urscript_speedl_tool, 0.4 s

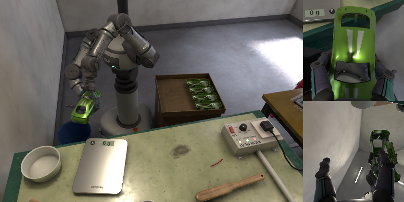R -343 744 692, -21 -68 -70, 96 0 -29, 83, tips 0 -50 96, 8 49 97, -8 49 97. L -257 652 634, -11 84 -53, -97 1 23, 65, tips 0 38 97, 8 -39 97, -8 -38 97. Camera 1491, 2 70 71, 100 -3 0

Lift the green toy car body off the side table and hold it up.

speedl(in_tool([0.000, 0.000, 0.000, 0.00, 0.00, 0.00]), a=5) # right
rq_move(0) # right
set_thumb([0.000, 0.000, 0.000]) # right
set_index([0.000, 0.000, 0.000]) # right
set_middle([0.000, 0.000, 0.000]) # right
speedl(in_tool([-0.146, 0.161, -0.062, -0.04, -0.01, 0.10]), a=5) # left
rq_move(100) # left
set_thumb([0.000, 0.000, 0.000]) # left
set_index([0.000, 0.000, 0.000]) # left
set_middle([0.000, 0.000, 0.000]) # left
